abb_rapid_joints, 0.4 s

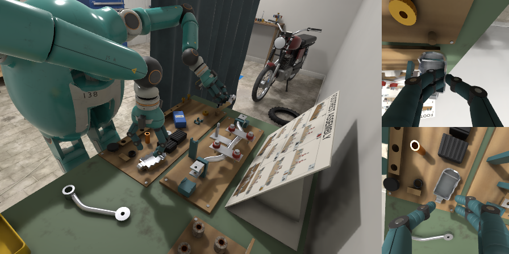R joints 115 45 -104 104 105 -64 56, 429 -63 928, -1 -1 -100, 94 35 -1, 36, tips 0 -27 145, 12 26 146, -12 26 147. L joints 43 98 -55 135 19 -58 -2, 463 392 935, 77 17 -61, -12 99 12, 0, tips 0 6 145, 12 -7 146, -12 -7 146. Torso joints 471. Base. Camera 762 -406 1346, -41 71 -57, 83 55 9
T_ROB_R: MoveAbsJ [115.1,44.9,-103.7,104.2,105.0,-64.3,55.8], vmax, fine, tool0;
T_ROB_R: g_MoveTo 35.9;
T_ROB_R: Set_thumb [0.0,-27.0,145.1];
T_ROB_R: Set_index [11.5,25.9,146.3];
T_ROB_R: Set_middle [-11.5,26.1,146.6];
T_ROB_L: MoveAbsJ [42.7,97.9,-55.4,135.5,18.6,-57.8,-1.6], vmax, fine, tool0;
T_ROB_L: g_MoveTo 0.0;
T_ROB_L: Set_thumb [0.0,6.3,144.8];
T_ROB_L: Set_index [11.5,-6.9,146.0];
T_ROB_L: Set_middle [-11.5,-6.7,146.3];
Set_torso [471.1];
Set_base [0.0,0.0,0.0];

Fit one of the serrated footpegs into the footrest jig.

T_ROB_R: MoveAbsJ [117.0,40.7,-106.4,105.8,105.0,-60.5,90.0], vmax, fine, tool0;
T_ROB_R: g_MoveTo 36.4;
T_ROB_R: Set_thumb [0.0,-27.3,145.2];
T_ROB_R: Set_index [11.5,26.3,146.4];
T_ROB_R: Set_middle [-11.5,26.5,146.1];
T_ROB_L: MoveAbsJ [41.3,93.3,-59.1,128.0,-3.4,-53.9,-18.0], vmax, fine, tool0;
T_ROB_L: Set_thumb [0.0,-28.2,119.2];
T_ROB_L: Set_index [11.5,20.2,129.1];
T_ROB_L: Set_middle [-11.5,21.9,128.3];
Set_base [0.0,-0.1,0.0];
